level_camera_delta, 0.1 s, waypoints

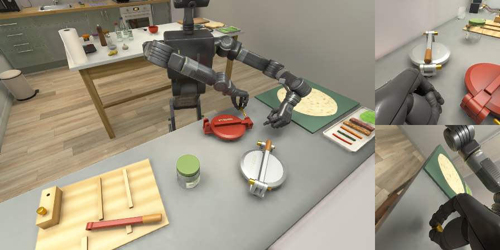R 287 590 780, 25 95 -17, 87 -15 46, 8, tips 15 34 124, 23 52 125, 6 62 125, -10 43 56, -22 42 51. L 381 583 634, -56 82 11, 19 0 98, 0, tips 21 -44 80, 18 -48 125, 6 -44 74, -10 -40 66, -22 -38 60. Base. Camera 1593, -1 68 73, 100 1 0

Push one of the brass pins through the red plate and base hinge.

R506510499496497502492t499508498i500500499m499492497r500500500l501499501 L500500501499502500500t501499501i500500500m500500500r500500500l500500500 B500499500
